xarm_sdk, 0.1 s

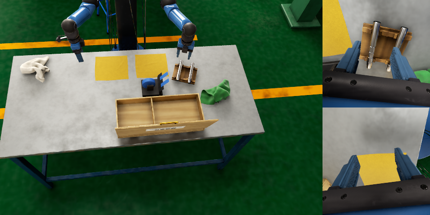R 431 -331 987, 8 9 -99, -100 0 -9, 69. L 505 290 986, 0 0 -100, 37 93 0, 59. Base. Camera 1544 -139 2312, -46 15 -88, 18 98 8
right.set_servo_cartesian([431.3, -330.5, 987.1, -175.1, 5.2, -89.7])
right.set_gripper_position(624)
left.set_servo_cartesian([505.1, 290.0, 985.8, 179.9, -0.1, 158.3])
left.set_gripper_position(534)
base.move(0.0, 0.0, 0.0)

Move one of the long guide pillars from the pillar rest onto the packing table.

right.set_servo_cartesian([431.7, -330.6, 986.8, -175.1, 5.3, -89.7])
left.set_servo_cartesian([523.9, 280.5, 965.9, 179.9, -0.1, 158.0])
left.set_gripper_position(479)
base.move(-0.1, 0.0, 0.0)
